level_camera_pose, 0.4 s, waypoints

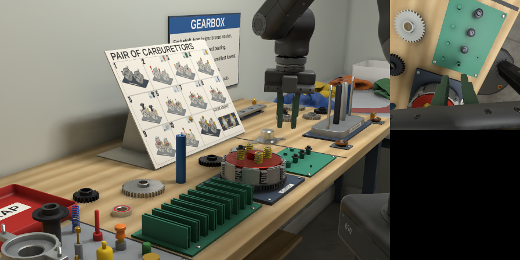R 215 287 1159, -1 100 0, 99 1 -16, 20. Base. Camera 394, 0 26 97, 100 -1 0
R554572540499600500599501484020 B500500500

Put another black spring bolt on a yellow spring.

R562584547500600500591500541020
